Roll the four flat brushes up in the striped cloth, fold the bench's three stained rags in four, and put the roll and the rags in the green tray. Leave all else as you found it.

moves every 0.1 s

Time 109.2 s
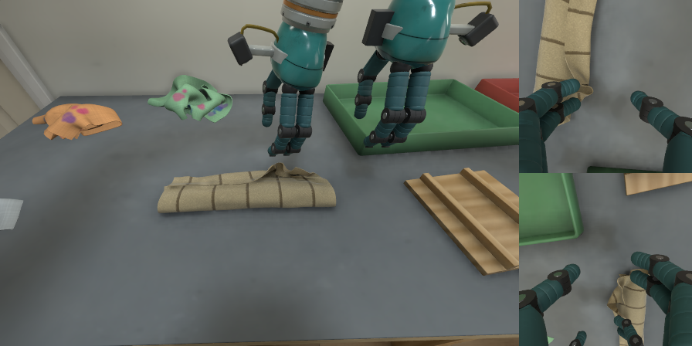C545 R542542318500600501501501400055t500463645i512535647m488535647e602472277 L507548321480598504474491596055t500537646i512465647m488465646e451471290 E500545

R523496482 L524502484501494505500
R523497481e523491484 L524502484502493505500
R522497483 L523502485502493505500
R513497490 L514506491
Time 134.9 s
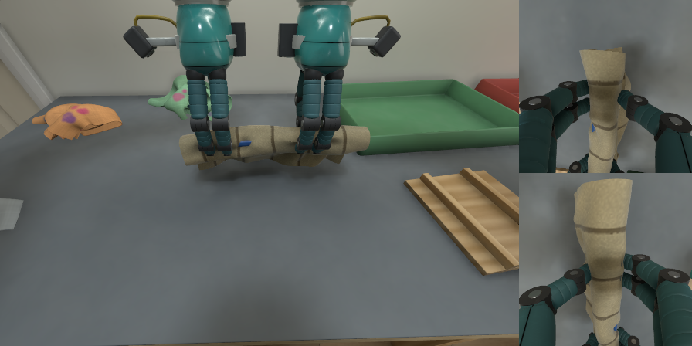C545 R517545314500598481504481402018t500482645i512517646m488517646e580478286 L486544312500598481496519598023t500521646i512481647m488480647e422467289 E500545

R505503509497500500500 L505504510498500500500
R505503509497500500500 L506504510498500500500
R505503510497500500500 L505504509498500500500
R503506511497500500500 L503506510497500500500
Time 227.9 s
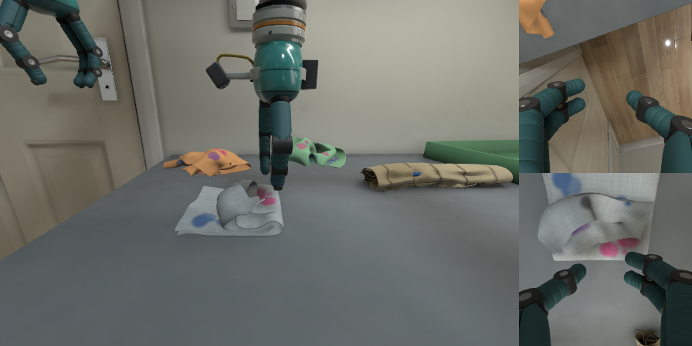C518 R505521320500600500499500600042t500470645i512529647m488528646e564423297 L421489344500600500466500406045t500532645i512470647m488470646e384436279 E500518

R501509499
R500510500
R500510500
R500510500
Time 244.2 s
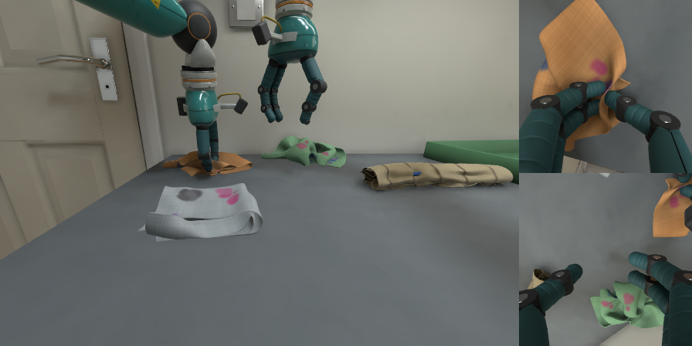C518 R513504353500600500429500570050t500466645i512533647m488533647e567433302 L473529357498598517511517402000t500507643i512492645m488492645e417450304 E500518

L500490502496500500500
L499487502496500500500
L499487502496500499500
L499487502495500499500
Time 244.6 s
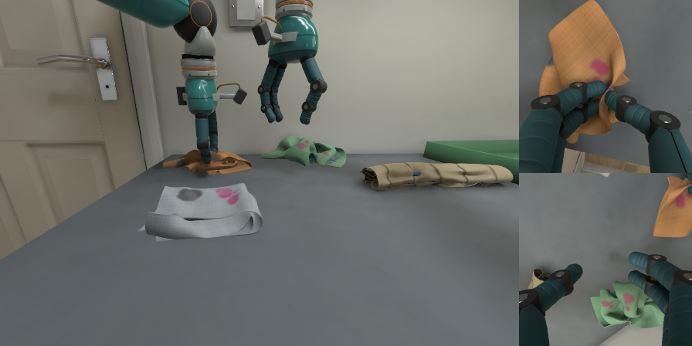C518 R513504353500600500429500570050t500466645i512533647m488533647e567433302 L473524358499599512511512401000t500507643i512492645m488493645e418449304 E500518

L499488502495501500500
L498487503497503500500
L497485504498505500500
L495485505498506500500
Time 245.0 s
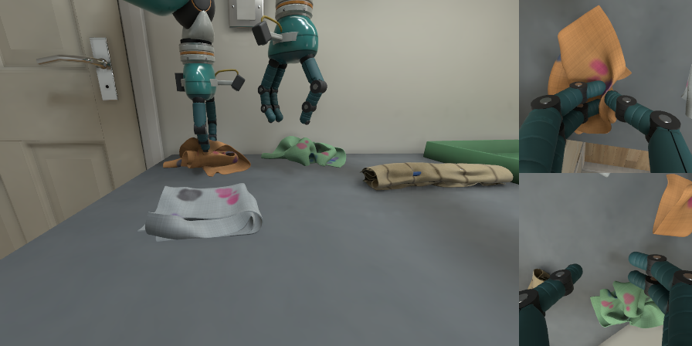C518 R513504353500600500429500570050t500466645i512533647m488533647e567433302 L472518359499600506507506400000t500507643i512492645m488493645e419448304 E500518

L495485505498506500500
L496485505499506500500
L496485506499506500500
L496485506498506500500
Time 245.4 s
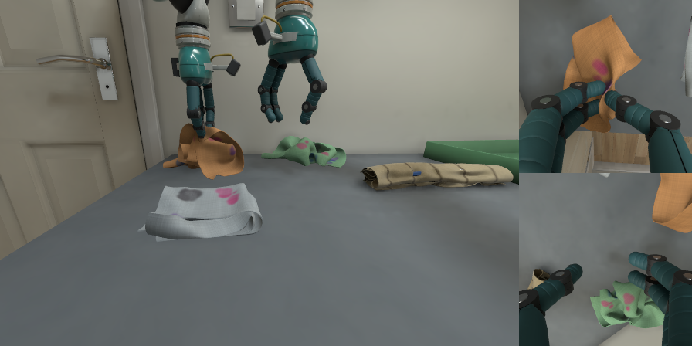C518 R513504353500600500429500570050t500466645i512533647m488533647e567433302 L470512362500600504498504400000t500507643i512492645m488493645e420446304 E500518

L496485505498506501500
L495485505499506501500
L495485505499506500500
L495485505498506500500
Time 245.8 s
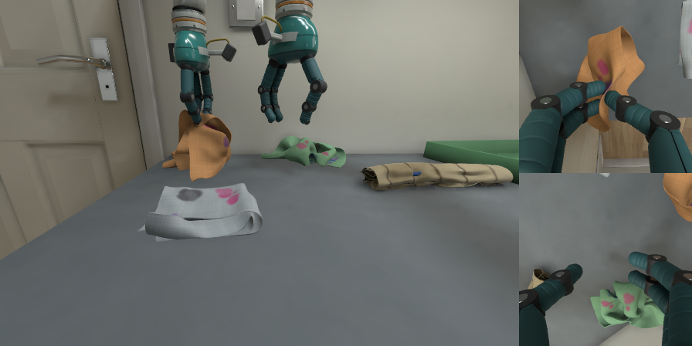C518 R514504353500600500429500570050t500466645i512533647m488533647e567433302 L468505364500600502488502401000t500507643i512492645m488493645e422445304 E500518

L496486505498506500500
L498492503
hold
L500500500
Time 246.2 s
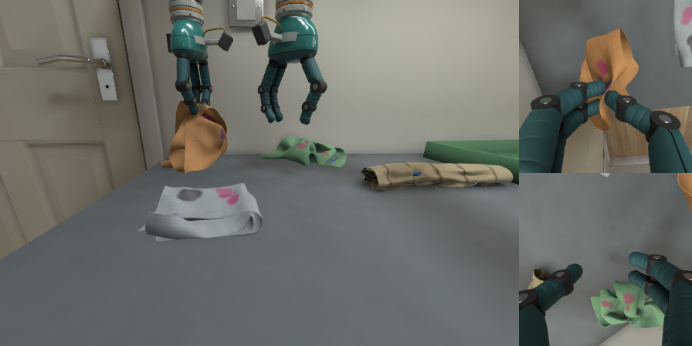C518 R514504353500600500429500570050t500466645i512533647m488533647e567433302 L467501365500600500483500401000t500507643i512492645m488493645e424444304 E500518

hold
hold
hold
R508501495t500501500i500499500 L507499494500499500500
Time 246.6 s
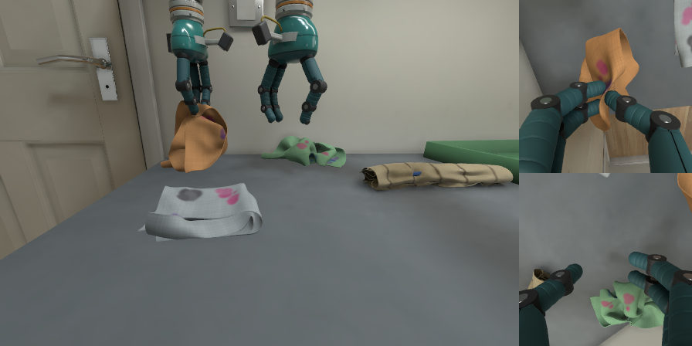C518 R513504353500600500429500570050t500466645i512533647m488533647e567433302 L467501365500600500483500401000t500507643i512492645m488493645e424444304 E500518

R516501490t500506499i500495499m500495499 L513498489500498500500e501492498
R519501487t500503500i500497500m500497500 L516497487500497500500
R519501487t500505499i500496499m500495499 L515497487500497500500
R518501488t500513497i500490498m500490498 L515498488500497500500
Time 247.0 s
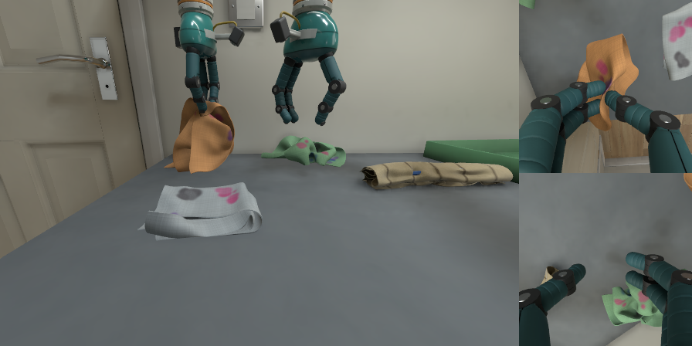C518 R521504348500600500429500570043t500470645i512530646m488530646e577431299 L473500360500600500487500401000t500507643i512492645m488493645e424441304 E500518

R518502488t500503500i500498500m500498500 L515498488500497500500
R519502488t500509498i500493499m500493499 L516498487500497500500
R519502488t500494502i500504501m500504501e518495491 L515497487500497499500
R519502488i500503501m500503501 L515498487500497499500
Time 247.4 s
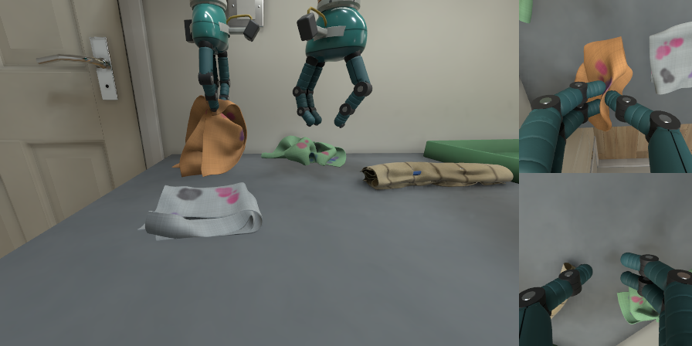C518 R529505343500600500429500570029t500478644i512524645m488524645e585430295 L480499355500600500491500400000t500507643i512492645m488493645e425439303 E500518

R518501488 L514498488500497500500
R518501488 L515498488499498500500
R519501488 L516497487499498500500
R519502488 L516497487500497500500
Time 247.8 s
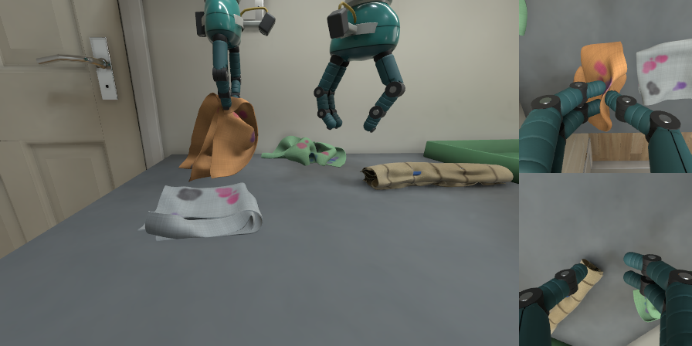C518 R537505337500600500429500570039t500471645i512528646m488528646e594429291 L486498349500600500495500400000t500507643i512492645m488493645e427437303 E500518

R518502488 L515498487500497500500
R518501488 L515498487500497500500
R517501489e515498488 L514498489500497500500t500484492
R511501494 L509499493
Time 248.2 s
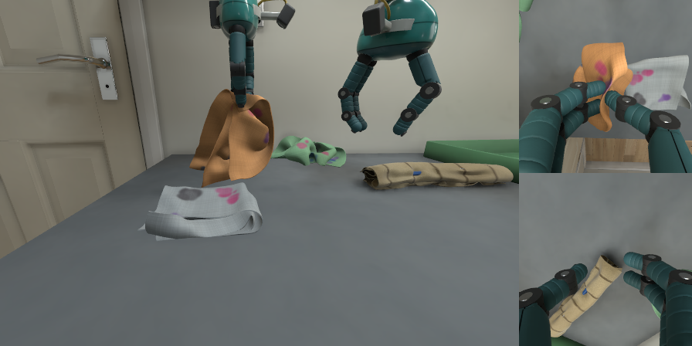C518 R545506332500600500429500571039t500471645i512528646m488528646e602429286 L493497344500600500500500400000t500507643i512492645m488493645e430436303 E500518

hold
R500500500 Li500512495
Lm500514494
hold
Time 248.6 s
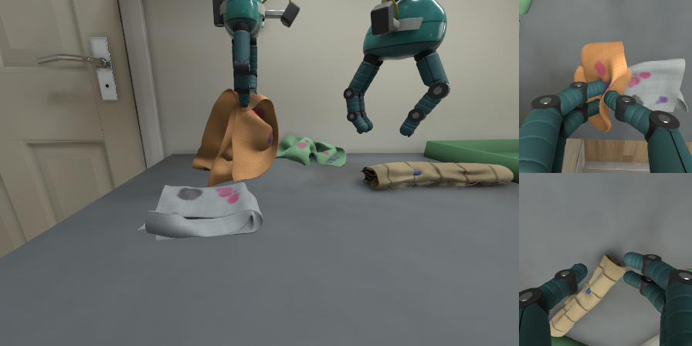C518 R546506331500600500429500570039t500471645i512528646m488528646e602429285 L493497343500600500500500400000t500507643i512492645m488492645e430436303 E500518

L500498500
R500501500e499497501 L500495500t500484491e498501501
Re498495501 L500492500i500512494e497501502
Re497493502 L500490500e498498501
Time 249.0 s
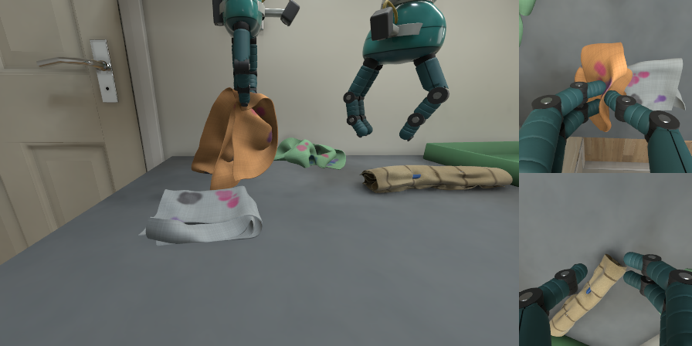C518 R546508331500600500429500570039t500471645i512528646m488528646e602430285 L493497343500600500500500400000t500507644i512492645m488492645e430438303 E500518

R500502500e497492502 L499488500500500500500e499496500
Re496489502 L500484500e500492499
R500502500499500500500e495488502 L500483499e501490498
R500502500e494486502 L500480500501500500500e502486497
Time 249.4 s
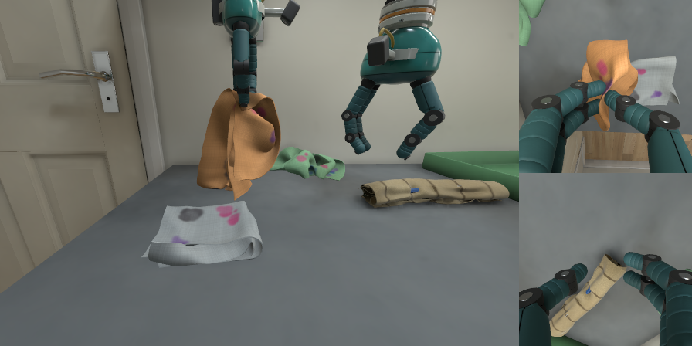C518 R546515331500600500429500570039t500471645i512528646m488528646e600432285 L493497342500600501500501400000t500507644i512493645m488492645e430441302 E500518

Re494486501 L500480500e503485495
Re493484501 L500478500e504482494
Re492485501 L499479500e504482493
Re491485500 L500478500e505480492
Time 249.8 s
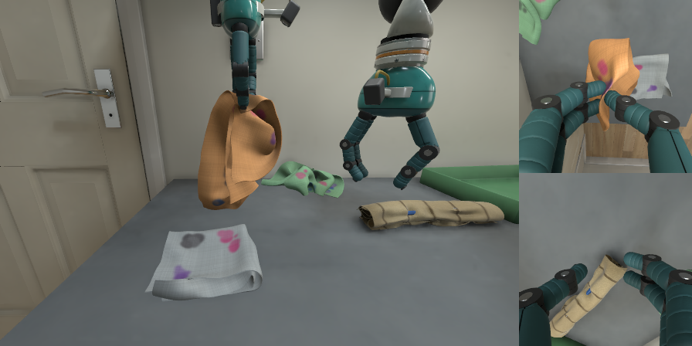C518 R546527329500600499429501570039t500471645i512528646m488528646e597436284 L493498340500600502500502400000t500507644i512493645m488492645e431445298 E500518

Re492489499 L500479499e506483492
Re491490498 L500481499e507483490
Re489487496 L500480500501500500500e509480487
R500500499e489490495 L500485500e510484487
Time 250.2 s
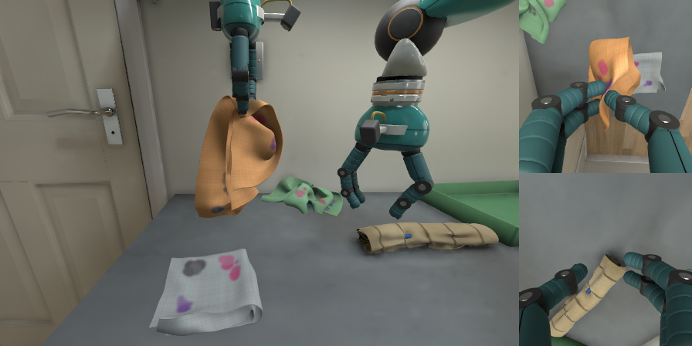C518 R546538328500600499429501570039t500471645i512528646m488528646e592443282 L493500339500600502500502400000t500507644i512493645m488492645e434448292 E500518

Re491494495 L500488500e510489489
R500500500e493496495 L500491500e510492490
R500499501e494497495 L500494501e509494491
R500497501e496496495 L500493501500500500500e508495493
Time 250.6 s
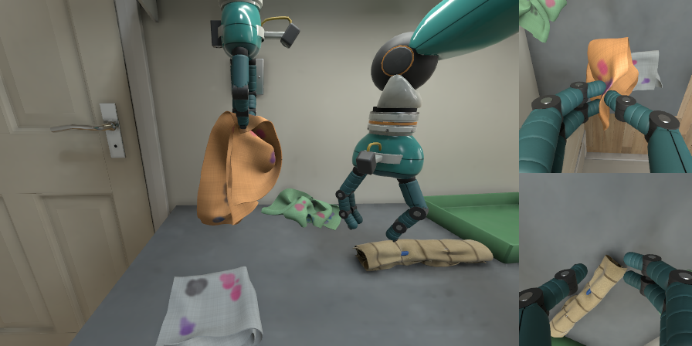C518 R546546327500600499429501570039t500471645i512528646m488528646e589449279 L493506338499600501500501400000t500507644i512493645m488492645e439453287 E500518

R500499500501500500500e498498497 L501494501e506498496
Re500499498 L501495502500500499500
R501500500 L501496502
hold
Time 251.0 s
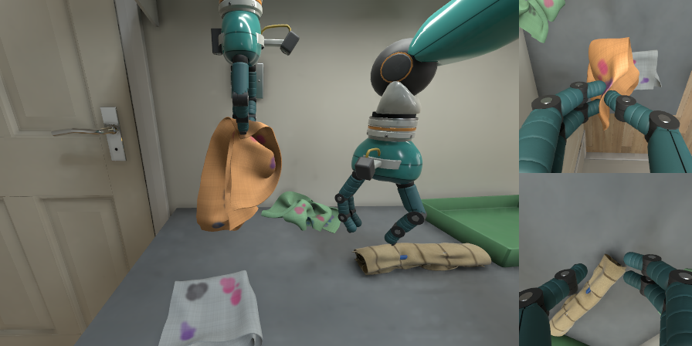C518 R546548327500600500429500570039t500471645i512528646m488528646e588450279 L493507338500600500500500400000t500507644i512493645m488492645e440455286 E500518

hold
hold
E500502
E500514
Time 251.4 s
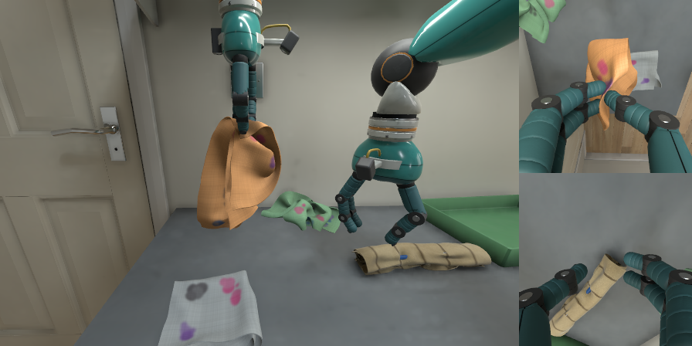C518 R546548327500600500429500570039t500471645i512528646m488528646e588450279 L493507339500600500500500400000t500507644i512493645m488492645e440455286 E500518

E500532
E500543
E500535
hold
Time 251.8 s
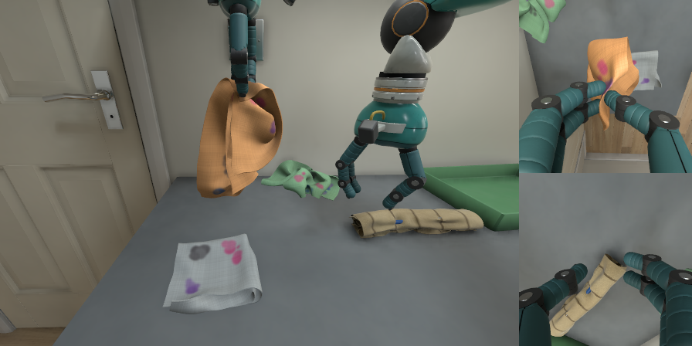C526 R546545328500600500429500570039t500471645i512528646m488528646e588447279 L493504339500600500500500400000t500507644i512493645m488492645e440452287 E500526

hold
hold
hold
hold
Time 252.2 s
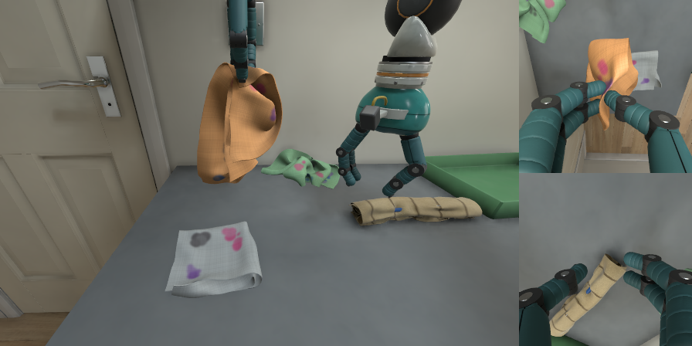C528 R546544328500600500429500570039t500471645i512528646m488528646e588447279 L493503339500600500500500400000t500507644i512493645m488492645e440451287 E500528

hold
hold
hold
B500498500
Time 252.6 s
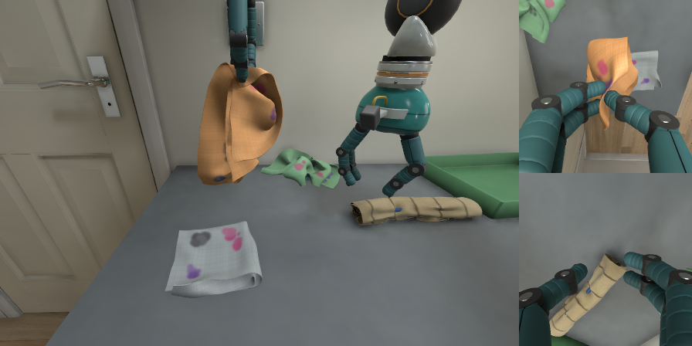C528 R546544328500600500429500570039t500471645i512528646m488528646e588446279 L493503339500600500500500400000t500507644i512493645m488492645e440451287 E500528

B500494500
B500489500
L503496500500500500500 B500484500
B500479500
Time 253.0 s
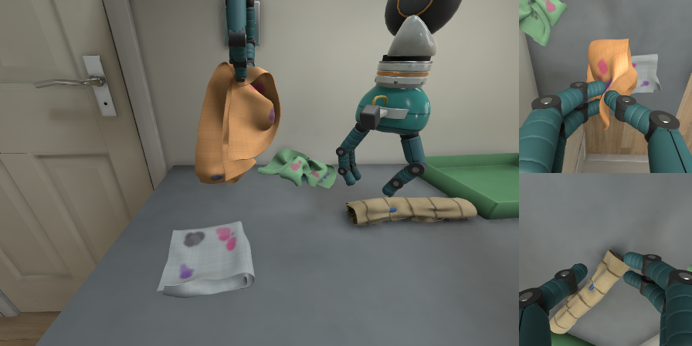C528 R546544328500600500429500570039t500471645i512528646m488528646e589446279 L493503339500600500500500400000t500507644i512493645m488492645e441451287 E500528

B500474500
B500470499
B500467499
B500465500
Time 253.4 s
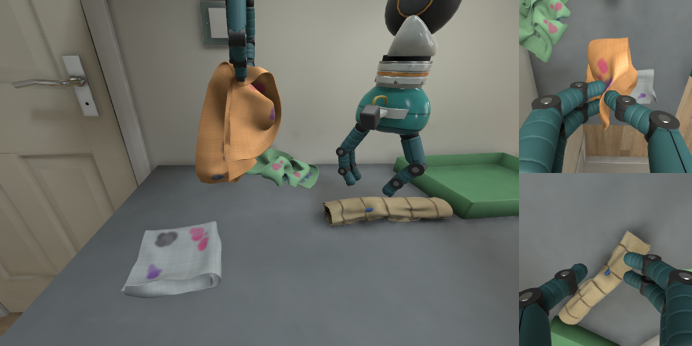C528 R546544328500600500429500570039t500471645i512528646m488528646e589446279 L493503339500600500500500400000t500507644i512493645m488492645e441451287 E500528

B500465500
B500465500
B500466500
B500467500
